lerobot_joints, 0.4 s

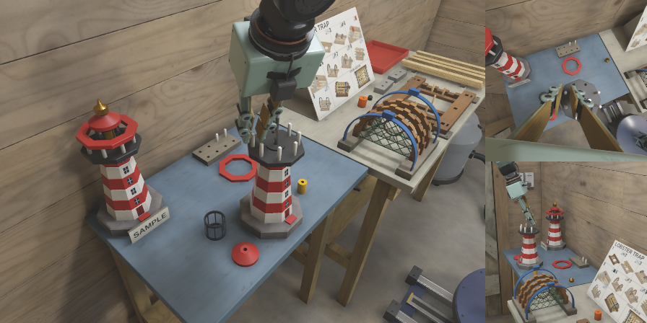R joints -49 48 80 -29 51 -83, 748 619 265, 34 -19 -92, -49 -87 0, 22. Torso joints 179. Camera 375 1061 664, 52 -57 -64, -74 -67 0
{"j1.pos": -48.6, "j2.pos": 47.9, "j3.pos": 80.0, "j4.pos": -29.5, "j5.pos": 51.0, "j6.pos": -83.3, "grip.pos": 12, "t1.pos": 179.2}

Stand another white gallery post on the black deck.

{"j1.pos": -46.0, "j2.pos": 47.6, "j3.pos": 79.4, "j4.pos": -29.3, "j5.pos": 49.3, "j6.pos": -89.9, "grip.pos": 12, "t1.pos": 179.2}
